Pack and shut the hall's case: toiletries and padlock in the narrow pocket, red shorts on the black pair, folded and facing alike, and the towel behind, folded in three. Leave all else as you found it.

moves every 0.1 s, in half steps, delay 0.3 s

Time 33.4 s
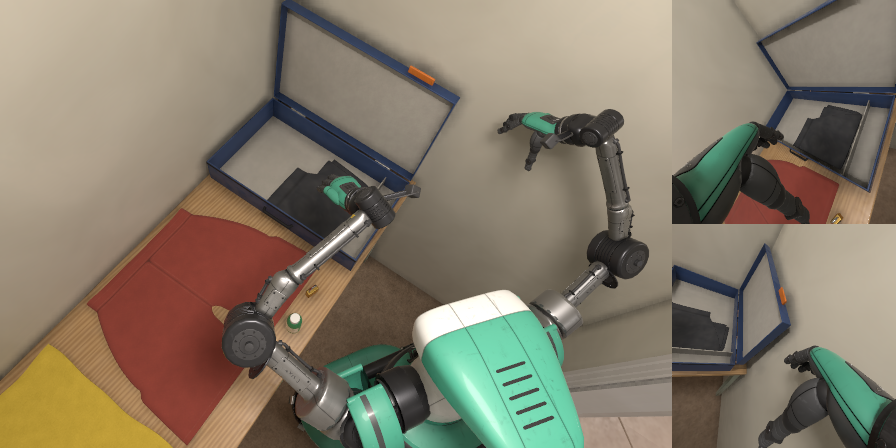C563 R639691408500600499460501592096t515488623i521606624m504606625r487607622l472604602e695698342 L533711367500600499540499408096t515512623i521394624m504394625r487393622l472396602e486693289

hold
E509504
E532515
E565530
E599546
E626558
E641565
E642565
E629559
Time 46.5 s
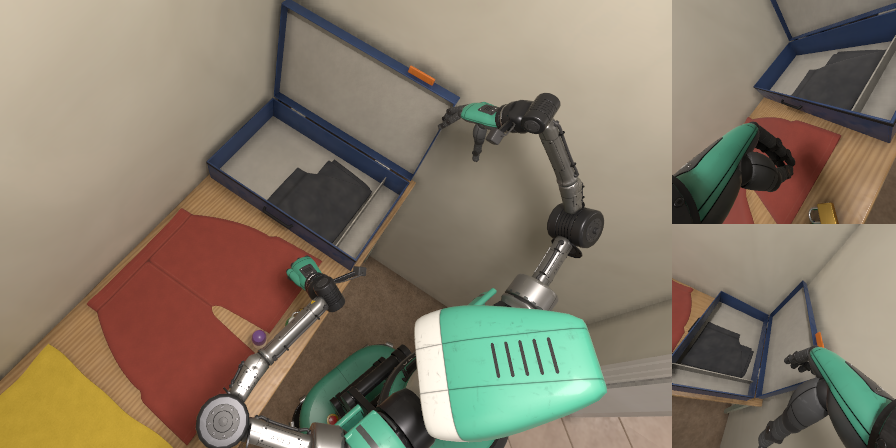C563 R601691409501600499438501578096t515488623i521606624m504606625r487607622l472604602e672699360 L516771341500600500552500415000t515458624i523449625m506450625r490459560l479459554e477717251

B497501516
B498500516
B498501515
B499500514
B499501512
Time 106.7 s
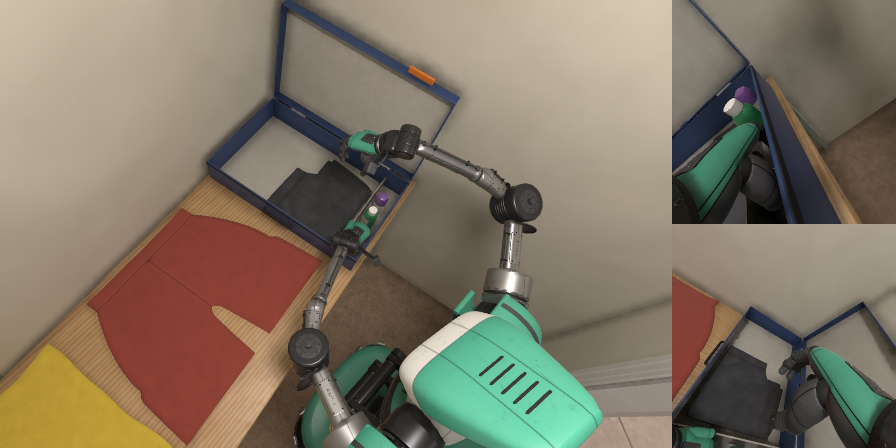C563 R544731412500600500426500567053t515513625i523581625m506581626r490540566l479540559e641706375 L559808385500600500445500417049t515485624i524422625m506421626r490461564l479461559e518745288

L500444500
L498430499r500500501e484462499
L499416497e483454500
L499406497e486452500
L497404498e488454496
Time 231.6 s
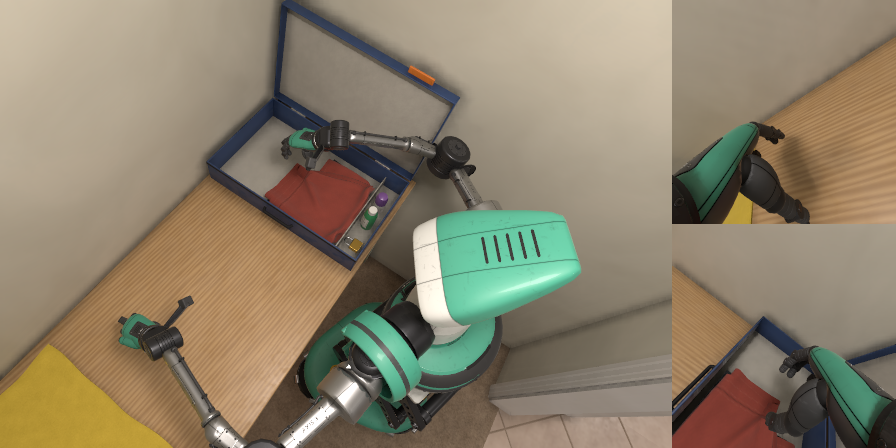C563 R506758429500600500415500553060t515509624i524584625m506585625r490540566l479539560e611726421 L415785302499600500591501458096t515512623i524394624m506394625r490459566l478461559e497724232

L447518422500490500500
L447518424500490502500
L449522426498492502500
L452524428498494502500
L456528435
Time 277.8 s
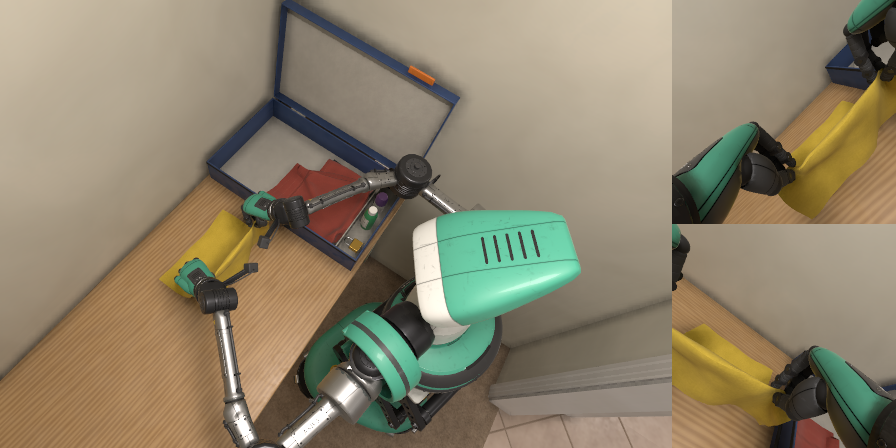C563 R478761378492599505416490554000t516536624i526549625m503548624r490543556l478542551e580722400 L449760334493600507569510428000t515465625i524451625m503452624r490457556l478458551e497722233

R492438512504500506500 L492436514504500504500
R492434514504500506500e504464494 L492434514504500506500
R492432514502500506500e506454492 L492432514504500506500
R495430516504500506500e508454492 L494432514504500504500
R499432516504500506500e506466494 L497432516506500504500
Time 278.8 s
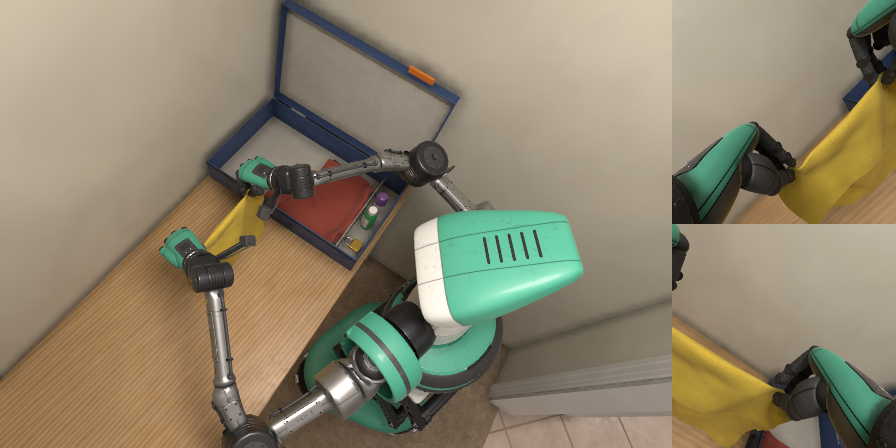C563 R475730386482598511418479553000t516536624i526549625m503548624r490543556l478542551e583703398 L446729341486598515568520429000t515465625i524451625m503452624r490457556l478458551e490721241

R511440522502500504500 L511440522502500504500
R515452532502500502500 L515454534
R519466543502500502500 L519468541502500502500
R526482553 L526482553
R532492559 L532490559
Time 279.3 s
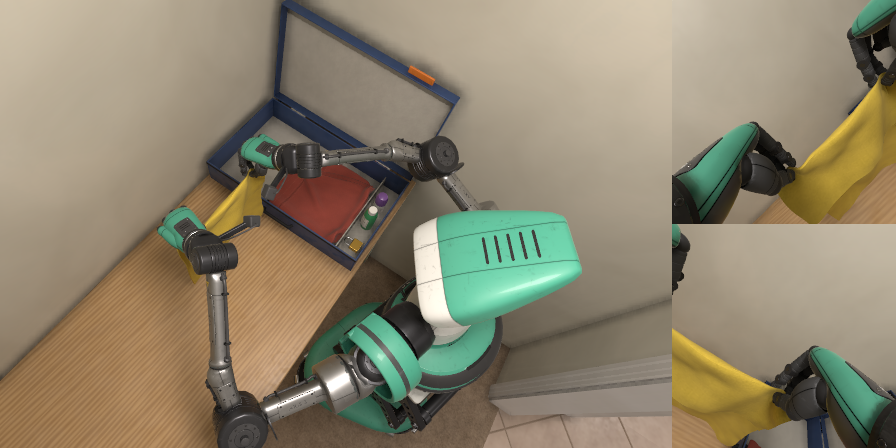C563 R476714391479597513418475552000t516536624i526549625m503548624r490543556l478542551e586695396 L447713347483597518567525430000t515465625i524451625m503452624r490457556l478458551e484720251

R534496561 L534496563
R534496561e537504533 L534498561
R532496561e537502529 L534498561
R532496559 L532498559
R530498555 L530498555
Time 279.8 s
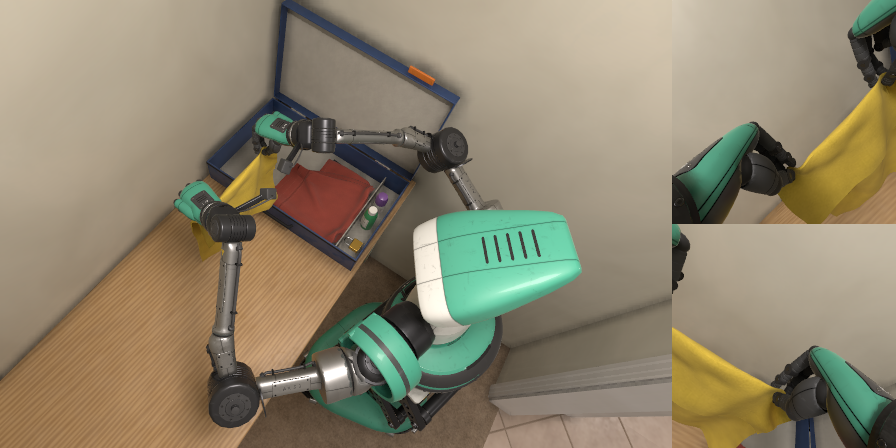C563 R483710405478597514419474552000t516536624i526549625m503548624r490543556l478542551e593695403 L454709361483597518567525430000t515465625i524451625m503452624r490457556l478458551e480718265

R528498551 L528496549e497490544
R524498545 L526496545e499488538
R521498539 L521498539e501488536
R519496533 L519498533
R517496529 L517498529
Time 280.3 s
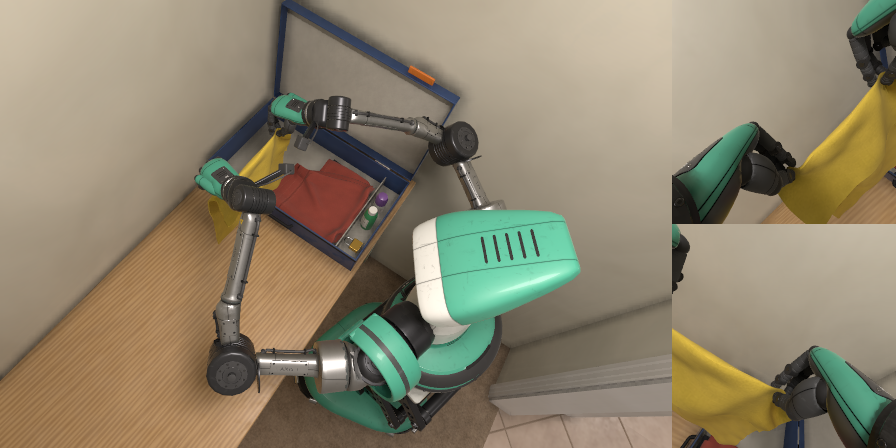C563 R491710420478597514419474552000t516536624i526549625m503548624r490543556l478542551e601696410 L462709375483597518567525430000t515465625i524451625m503452624r490457556l478458551e478716278

R515500524 L515502524
R511498520 L511498520
R506498512
L502498504
hold
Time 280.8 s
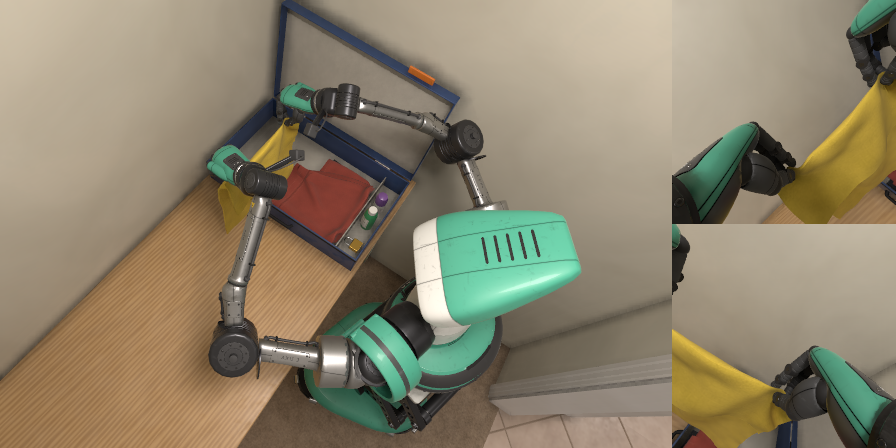C563 R495709428478597514419474552000t516536624i526549625m503548624r490543556l478542551e606698413 L466709383482597518567525430000t515465625i524451625m503452624r490457556l478458551e478714287

hold
hold
R500500500
hold
E498500
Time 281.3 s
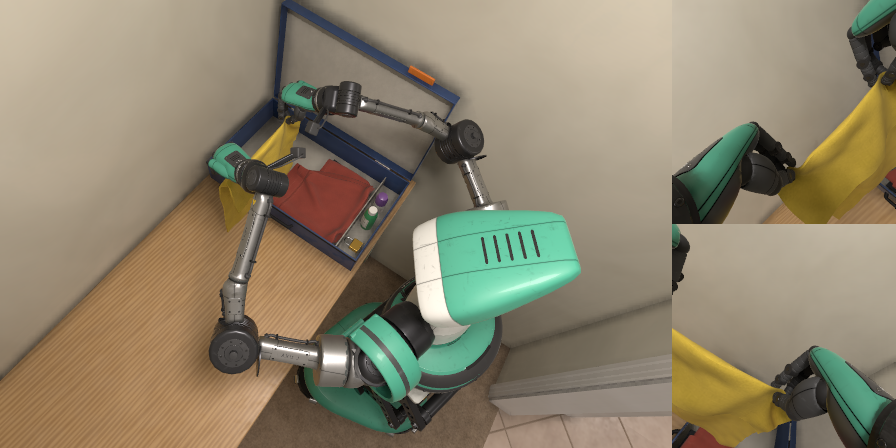C563 R495709429478597514419474552000t516536624i526549625m503548624r490543556l478542551e606698414 L466708384482597518567525430000t515465625i524451625m503452624r490457556l478458551e479714288

E483499
E455497
E419494
E387492
E366490
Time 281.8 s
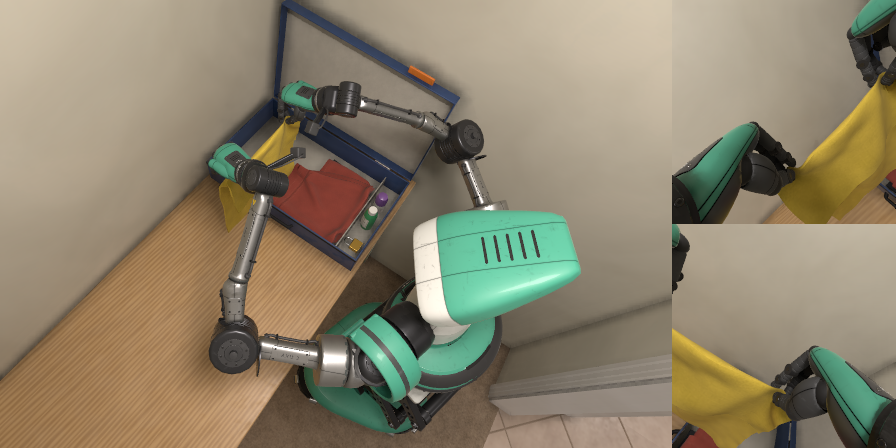C563 R495709429478597514419474552000t516536624i526549625m503548624r490543556l478542551e606698414 L466708384482597518567525430000t515465625i524451625m503452624r490457556l478458551e479714288

E360489
E369490
E393492
E428495
hold
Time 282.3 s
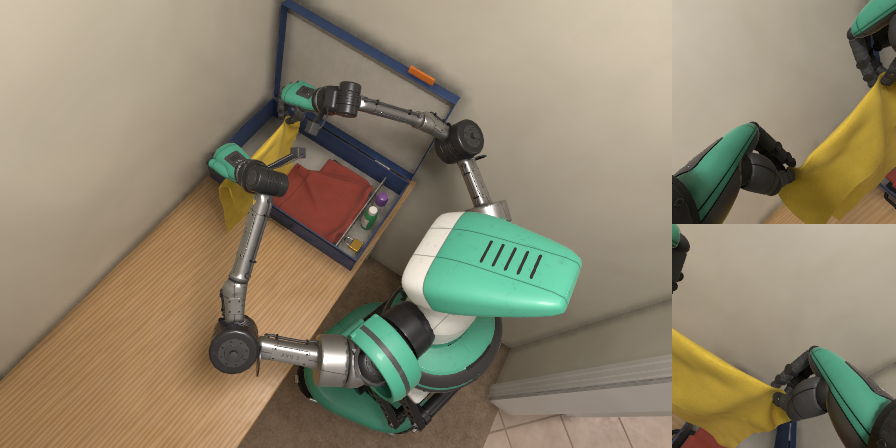C563 R495709429478597514419474552000t516536624i526549625m503548624r490543556l478542551e606698414 L466708384482597518567525430000t515465625i524451625m503452624r490457556l478458551e479714288

hold
hold
hold
hold
hold
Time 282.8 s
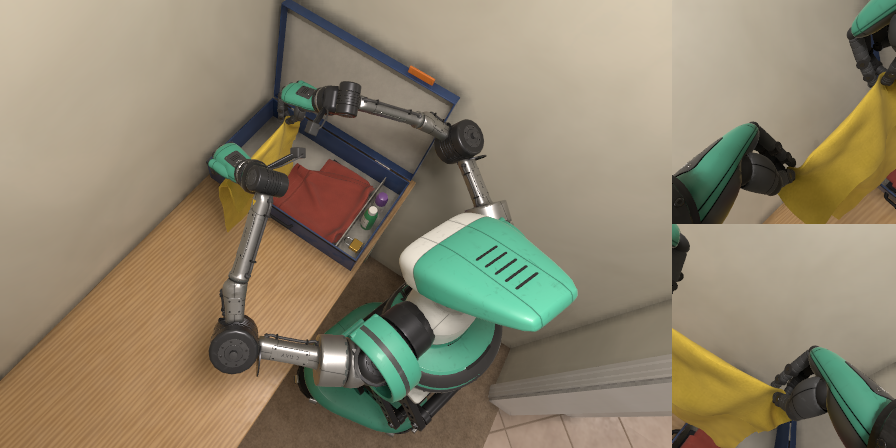C563 R495709429478597514419474552000t516536624i526549625m503548624r490543556l478542551e606698414 L466708384482597518567525430000t515465625i524451625m503452624r490457556l478458551e479714288

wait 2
R503498499 L503500499
R506498502 L506500502 B501502500
R509498504 L509500504 B501504501
R511500505 L511498505500502500500 B502505501
R516500506 L514500504 B503507502
R522498507500502500500 L521498509 B504509502
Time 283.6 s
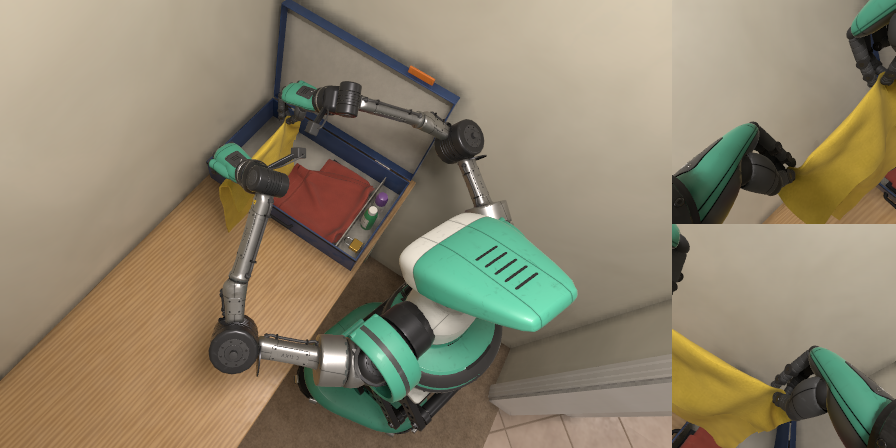C563 R496709429478597514419474552000t516536624i526549625m503548624r490543556l478542551e606698414 L467709384482597518567525430000t515465625i524451625m503452624r490457556l478458551e478714288

R525500509 L524500511 B504510502
R528500509 L527500511 B504511503
R533500512 L530498513500502500500 B505512503
R533500512500502500500 L532498514 B505513503
R534498514 L533498515 B506514503
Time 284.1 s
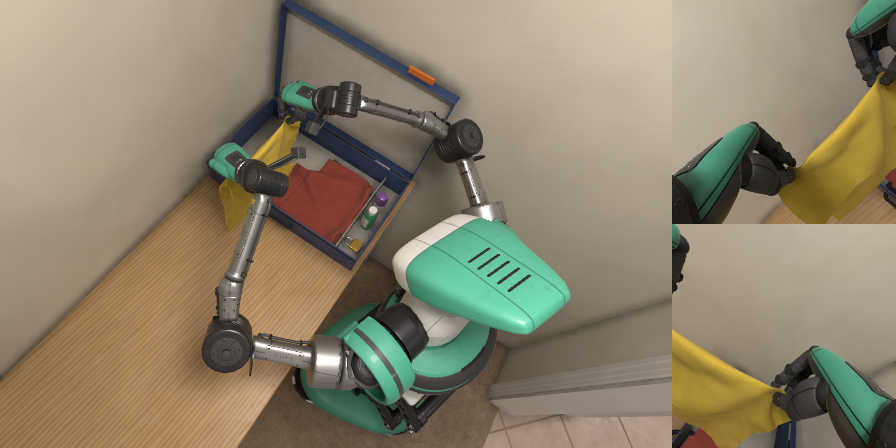C563 R495709429478597514419474552000t516536624i526549625m503548624r490543556l478542551e606699415 L467709385482597518567525430000t515465625i524451625m503452624r490457556l478458551e475713288

R536500515 L534500514500502500500 B506516504
R537498513 L536500515 B506516504
R537500513498502499500 L536500515 B506516504
R540498513 L537498516500502500500e506488519 B506516503
R542498517500502500500 L537498516 B506516503
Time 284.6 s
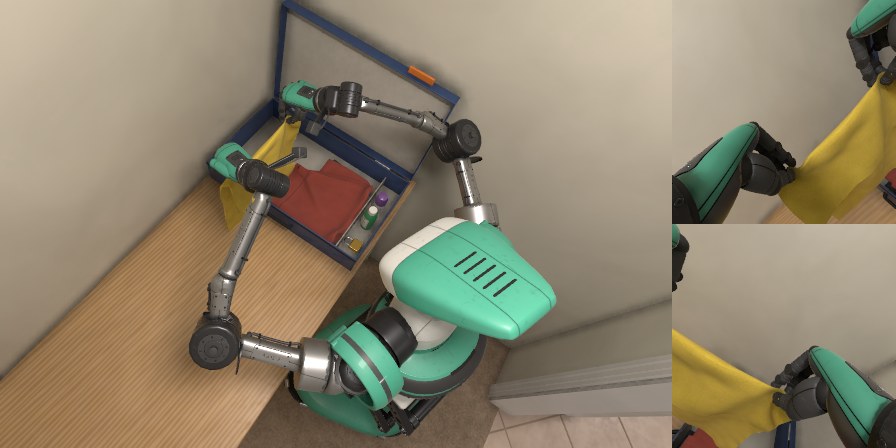C563 R496709429478596514419474552000t516536624i526549625m503548624r490543556l478542551e606701416 L467708385482597518567525430000t515465625i524451625m503452624r490457556l478458551e469712289

R540498516 L537498516500502500500 B506516504
R537500514 L536500515 B506515504
R534500512 L534500514 B506515503
R532500513500502500500 L532500513500502500500 B506514503
R532498513 L531498512 B505513503
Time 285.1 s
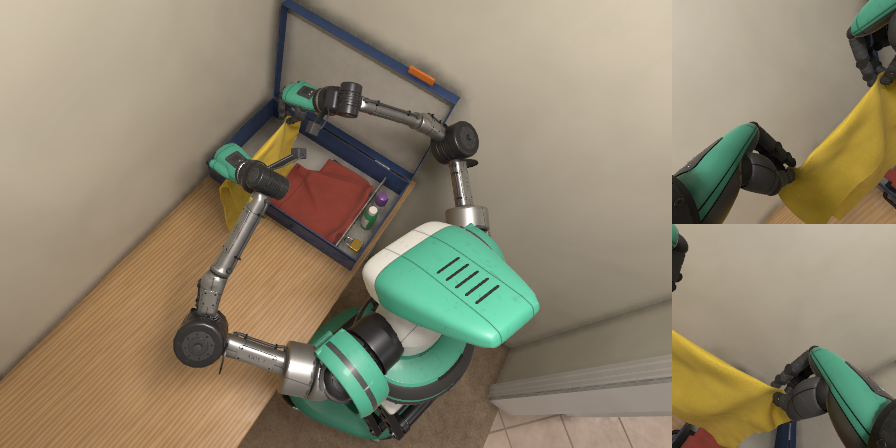C563 R496709429478597514419474552000t516536624i526549625m503548624r490543556l478542551e605702416 L467708384482597518567525430000t515465625i524451625m503452624r490457556l478458551e462710290

R529500511 L526498512 B504511503
R526498509 L525498510 B504510502
R524498508 L521498508 B504509502
R518498506 L517500507 B503508502
R514500505500502497500 L512500507500502500500 B502506502
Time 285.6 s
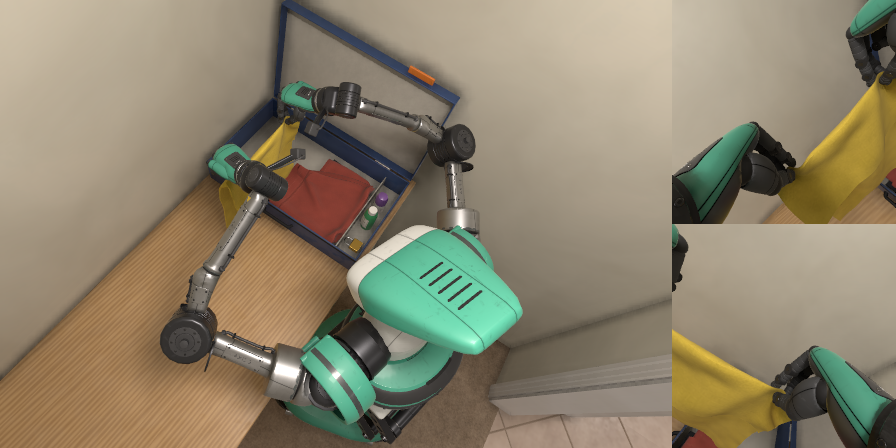C563 R495709429478596514419474552000t516536624i526549625m503548624r490543556l478542551e604704415 L466709384482597518567525430000t515465625i524451625m503452624r490457556l478458551e457709292

R510498503 L510498503 B502504501
hold
hold
R502500501 L502500501
hold
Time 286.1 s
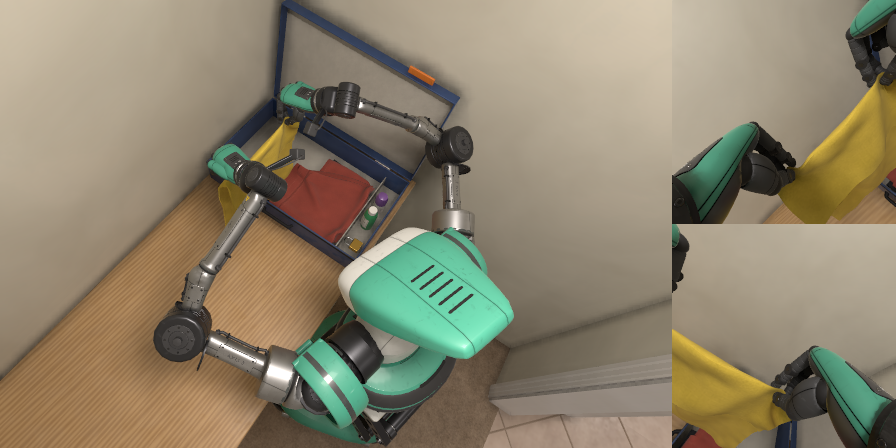C563 R495709428479597514419475552000t516536624i526549625m503548624r490543556l478542551e603705414 L466709384482597519567526430000t515465625i524451625m503452624r490457556l478458551e454709292

hold
hold
hold
hold
hold
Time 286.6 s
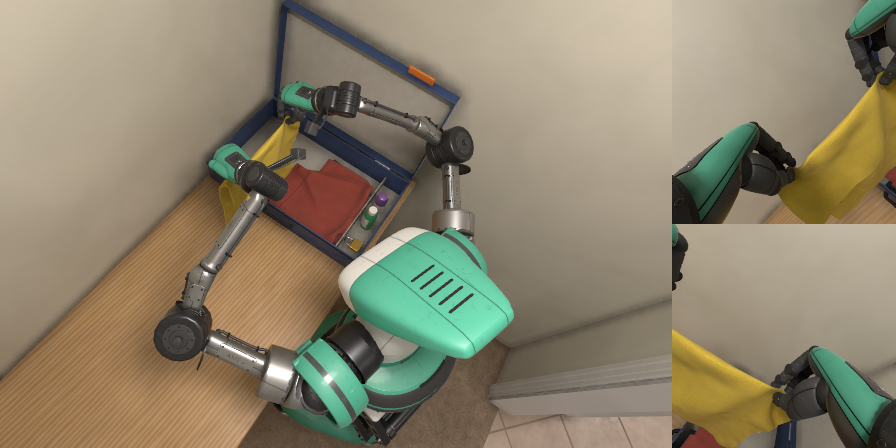C563 R495709429479597514419475552000t516536624i526549625m503548624r490543556l478542551e603705414 L466709384482597519566526430000t515465625i524451625m503452624r490457556l478458551e454709292

hold
hold
hold
R504498508 L504498508
R509498519 L510498517
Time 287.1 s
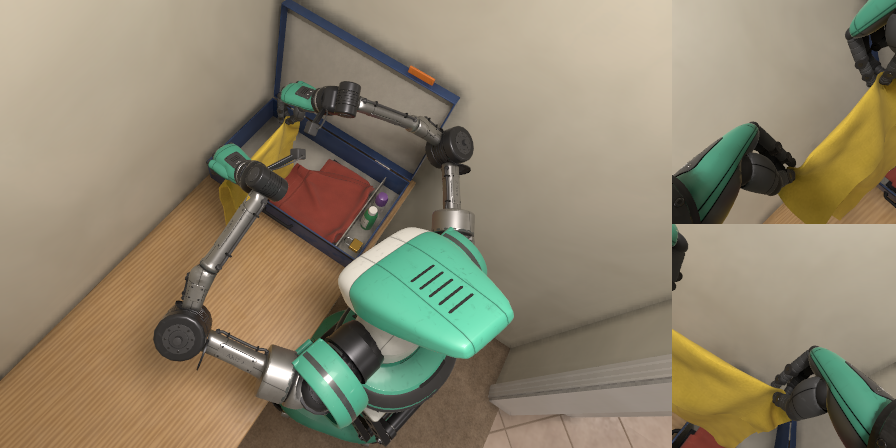C563 R495709429479597514419475552000t516536624i526549625m503548624r490543556l478542551e603705414 L466709384482597519566526430000t515465625i524451625m503452624r490457556l478458551e454709292

R514498528500500503500 L514498528502500501500
R517498535 L517498535
R520498540502500501500 L520498540503500502500
R521496545503500502500 L522498544
R523496549 L523498549503500502500
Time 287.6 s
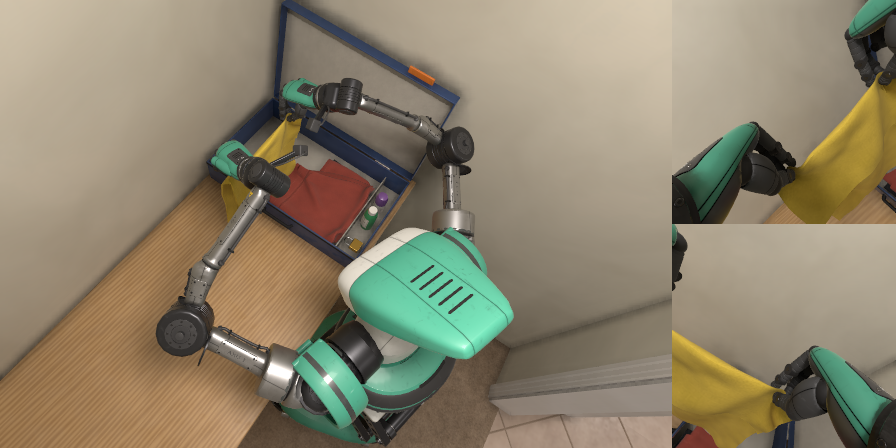C563 R496709432478597514419474552000t516536624i526549625m503548624r490543556l478542551e604706414 L468708387482597519566526430000t515465625i524451625m503452624r490457556l478458551e456708295

R525496553502500504500 L525498553503500502500
R527498555 L525498553503500502500
R527498555502500504500 L526496552503500502500
R525496553e514500498 L526496552503500502500e532486538
R525496553502500504500 L525496553505500504500e534484535
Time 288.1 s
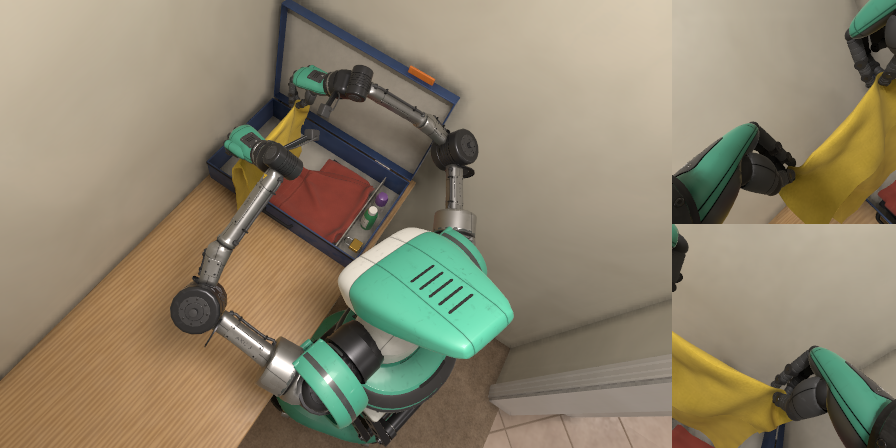C563 R502709444476596515419472552000t516536624i526549625m503548625r490543556l478542551e608708415 L473708399481596521566528430000t515465625i524451625m503452624r490457556l478458551e461706306

R525496553 L525498553
R525496553503500502500 L527496555503502502500
R525498553503502502500 L525498553502502504500
R524500552502502504500 L525500551505500504500
R518506546502500504500 L520508544
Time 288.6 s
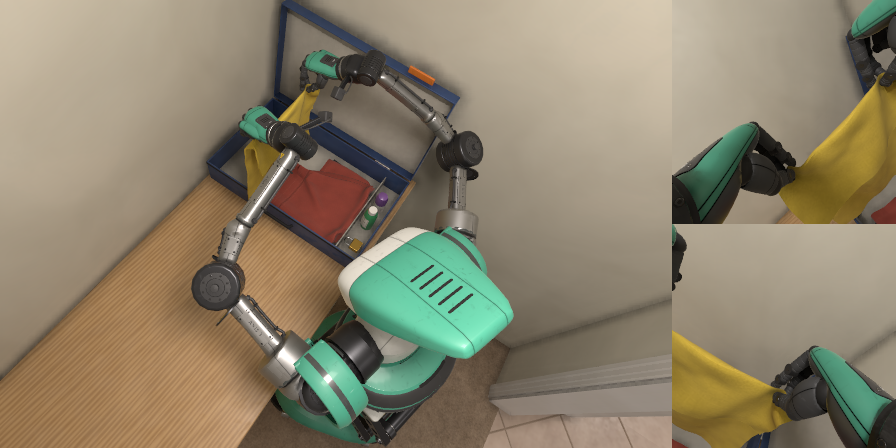C563 R508708458474595517420469551000t516536624i526549625m503548625r490543556l478542551e612709415 L479707414479595523566531431000t515465625i524451625m503452624r490457556l478458551e470703316

R513516539 L512516538503500502500
R503528530503500502500 L504530528503500502500
R497540520 L497540520503500502500
R491546513 L492548514503500502500
R488550509500500503500 L488550509
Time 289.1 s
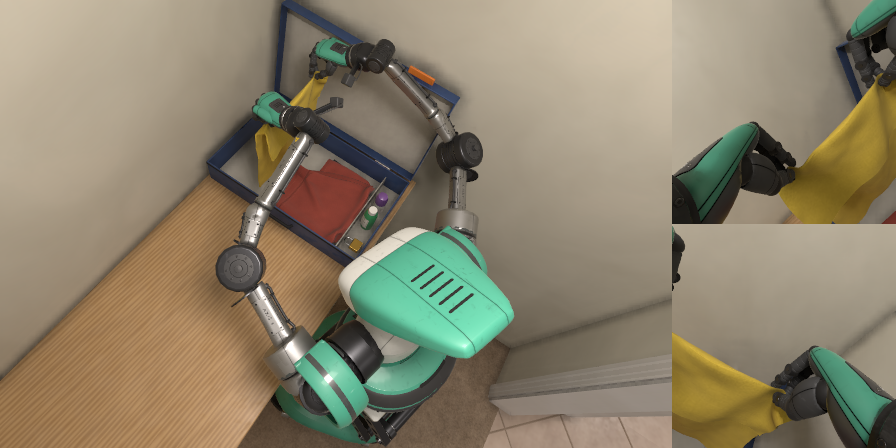C563 R513709471471594518421466551000t516536624i526549625m503548625r490543556l478542551e612712415 L485709426477594524565533431000t515465625i524451625m503452624r490457556l478458551e480703325

R490548507 L488546506502500501500
R491542506502500504500 L489542504502500501500e486516492
R492534504 L492536504502500501500
R493530502 L493530502502500501500
R493524502 L495524504
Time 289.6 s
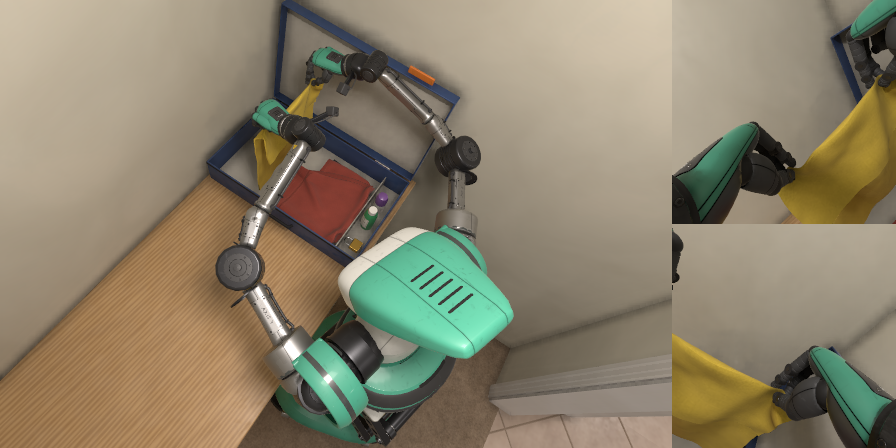C563 R511721475470593519421464551000t516536624i526549625m503548625r490543556l478542551e613717416 L483721430475593526564536432000t515465625i524451625m503452624r490457556l478458551e478709326

R495520504 L496518502
R497510500 L497510500
hold
R501498498
hold
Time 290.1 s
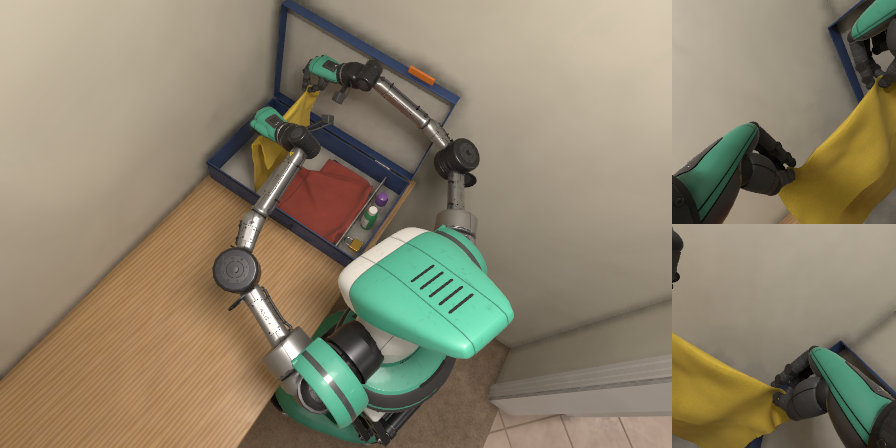C563 R509729476469593520422463550000t516536624i526549625m503548625r490543556l478542551e614720416 L481728431475593527564537433000t515465625i524451625m503452624r490457556l478458551e476712325

hold
hold
hold
hold
hold
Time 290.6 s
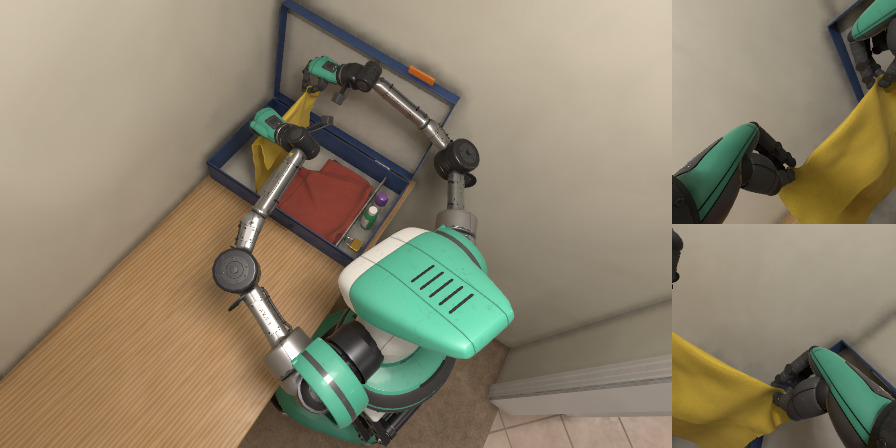C563 R509729476469593520422463550000t516536624i526549625m503548625r490543556l478542551e614720416 L481729431475593527564537433000t515465625i524451625m503452624r490457556l478458551e476713325

hold
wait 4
R501502496502500501500 L502504497502500501500
R503508492 L503508492
R504512491502500501500 L503512490502500501500
R503512492500500503500 L502512491503500502500
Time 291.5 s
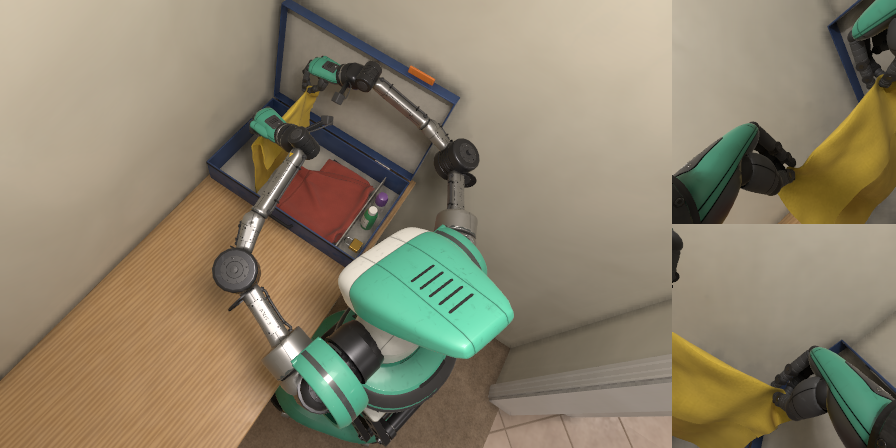C563 R509729476469593520422463550000t516536624i526549625m503548625r490543556l478542551e614720416 L481729431475593527564537433000t515465625i524451625m503452624r490457556l478458551e476713325

R498512493502500504500 L499514494504502505500
R493514500504500505500 L494516498504500505500
R488516506505500506500e503502500 L486516505506500505500
R482516511506500509500 L482516511508500506500
R479514515507500510500 L478514513507500508500
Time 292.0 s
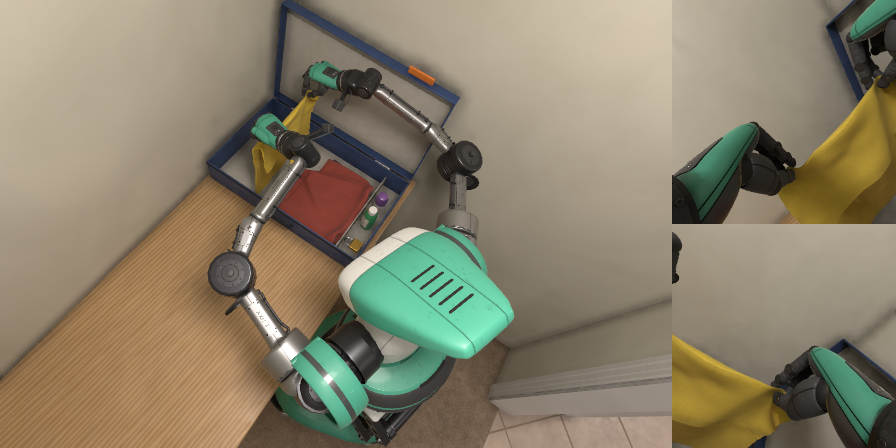C563 R509732474466592522423460550000t516536624i526549625m503548625r490543556l478542551e617722415 L481732430472591530562541433000t515465625i524451625m503452624r490457556l478458551e474715323

R477518515506500509500 L478516513507500508500
R477518515506500509500 L479518515510500507500
R478518513506500509500 L478520513510500507500
R479520515506500509500 L477520515507500508500
R478520513506500509500 L477520515507500508500
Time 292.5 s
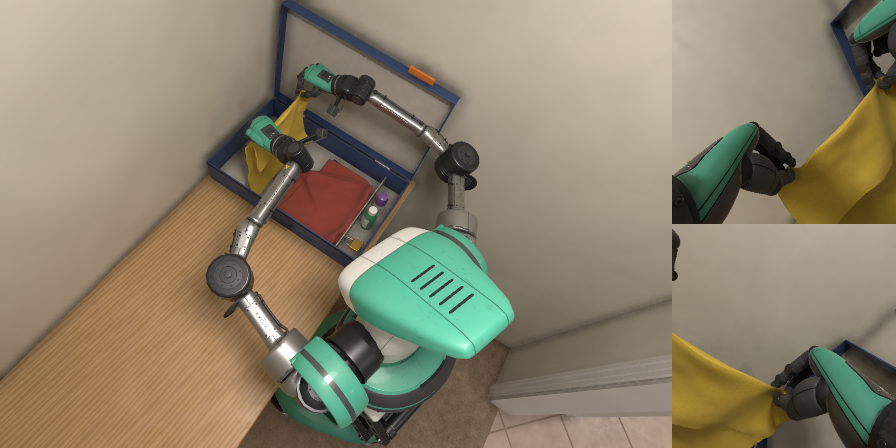C563 R504737478460588526426452548000t516537624i526549625m503548625r490543556l478542551e615723416 L476736433467588535560548436000t515464625i524450625m503452625r490457556l478458551e472718323

R478520513506500509500 L479520515508500506500
R479520515506500509500 L478520513508500506500e497508498
R479522515504500508500 L479520512508500506500
R481522513505500506500 L481522513505500506500
R482522514505500506500 L481524513505500506500
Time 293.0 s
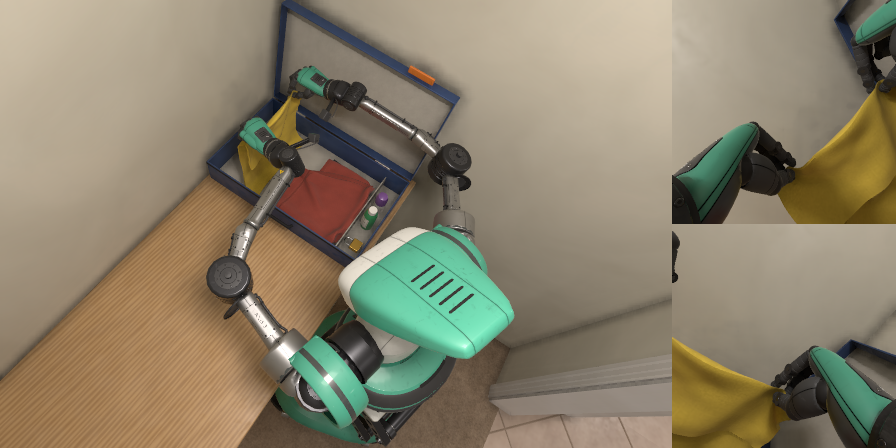C563 R498742482453583530430444545000t516537624i526549625m503549625r490543556l478542551e612727416 L470742437462583541557556440000t515464625i524450625m503452625r490457556l478458551e472722322

R481524513505500506500 L482526511505500506500
R481524513505500506500 L482524511506500505500
R481524513505500506500 L481524513506502505500
R482524511504500508500 L483524513506502505500
R483524513502500507500 L483524513506500505500
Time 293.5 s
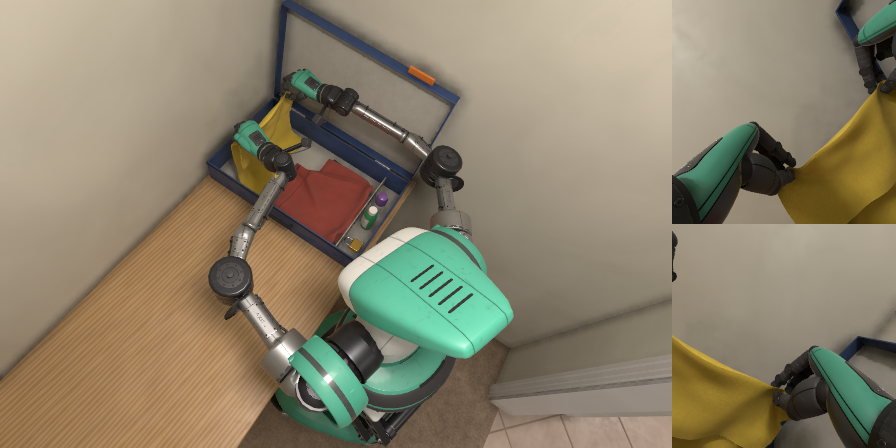C563 R493748485448579533434438542000t516537624i527550625m503549625r490543556l478542551e607731416 L464748441457579545554562443000t515464625i524450625m503452625r490457556l478458551e472725323

R482522514504502505500e477506498 L483524513506500505500
R482522514505502506500 L482524511505500506500
R482522511505500506500 L480520510505500506500
R484522511504500505500 L484520508505500504500
R486516509504500505500 L488518509505500504500
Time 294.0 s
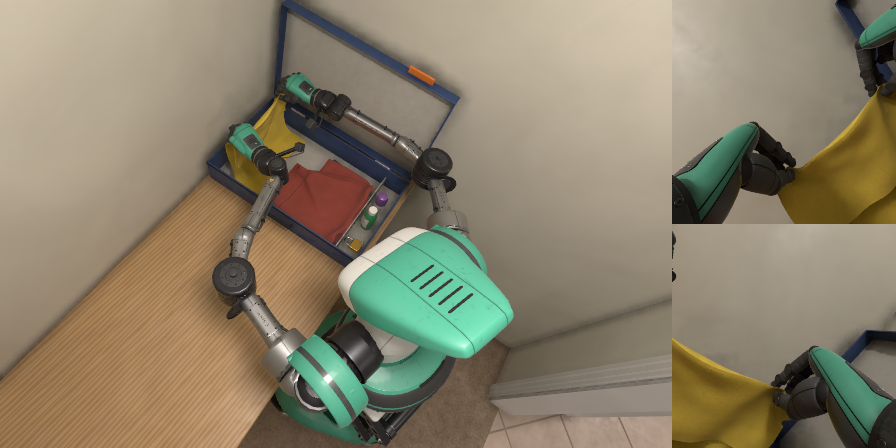C563 R488755489444575536437434541000t516537624i527550625m503549625r490543556l478542551e601734416 L459754444455575549551567446000t515464625i524450625m503452625r490457556l478458551e473729324

R487514508504500505500 L488516509
R491510508e481514496 L490512507503500502500
R491508508502500504500e482526494 L489512504503500502500
R492510504e483530493 L492508504503500502500
R494510505e488524493 L495508504
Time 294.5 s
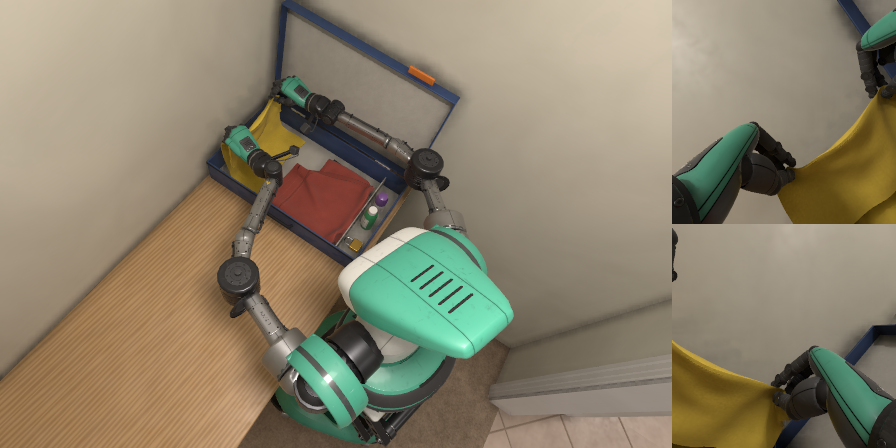C563 R484759491441571538440429538000t516537624i527550625m503549625r490543556l478542551e595735416 L455759447452571551549570448000t515464625i524450626m503452625r490457556l478458551e476733325

R498502503502500501500 L498500503502500501500
hold
hold
hold
hold
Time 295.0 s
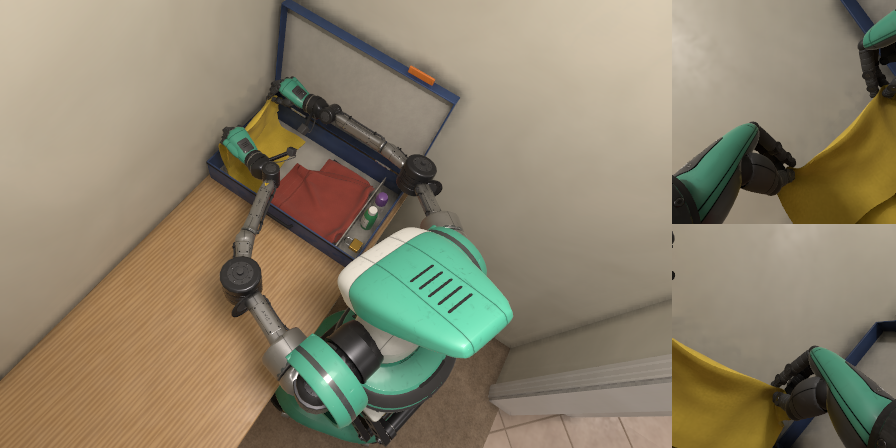C563 R482762493440570539441428538000t516537624i527550625m503549625r490543556l478542551e592741414 L453761448451570552548572449000t515464625i524450626m503452625r490457556l478458551e477734326

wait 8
R498504499 L498506499
R497510500 L497512500e503500502
R493518502502500501500 L496520502502500501500e508504503
R494522505 L495522504
R495528504 L495526504
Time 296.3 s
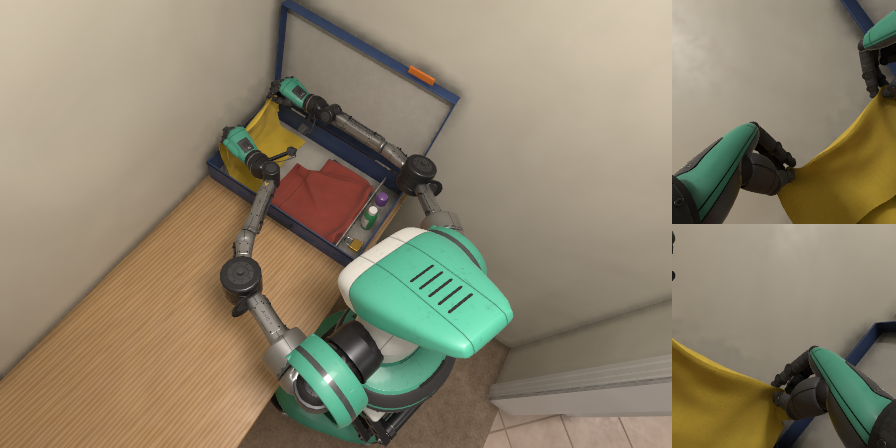C563 R482762493440569539442428538000t516537624i527550625m503549625r490543556l478542551e592741414 L453761448451570552548572449000t515464625i524450626m503452625r490457556l478458551e477735326

R495528504502500501500 L495526504500500503500
R495526504 L496526502
R496526502 L496526502502500501500
R499526502 L499528502
R500528500 L500526500
